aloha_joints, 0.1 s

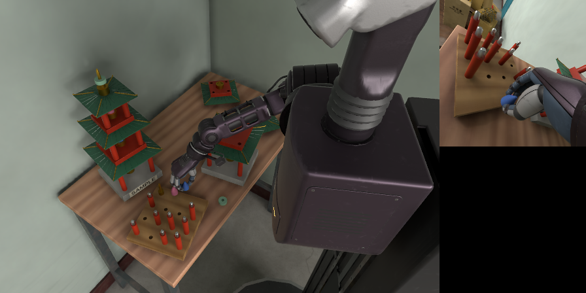R joints -10 54 -22 101 59 -35 -21, 366 -264 856, 0 1 -100, 81 58 1, 15, tips 12 25 104, 20 53 105, 5 53 105, -8 34 50, -18 33 45. Torso joints 820. Base. Camera 171 329 1703, 10 -67 -74, -99 -14 0
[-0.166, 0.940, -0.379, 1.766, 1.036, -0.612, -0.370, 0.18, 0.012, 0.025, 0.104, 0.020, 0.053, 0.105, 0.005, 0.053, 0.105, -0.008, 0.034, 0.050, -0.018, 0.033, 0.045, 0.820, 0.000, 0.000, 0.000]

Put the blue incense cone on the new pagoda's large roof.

[-0.344, 0.988, -0.188, 1.927, 0.873, -0.655, -0.070, 0.00, 0.013, 0.036, 0.101, 0.019, 0.048, 0.104, 0.005, 0.049, 0.103, -0.008, 0.034, 0.049, -0.018, 0.034, 0.044, 0.820, 0.000, 0.000, 0.000]
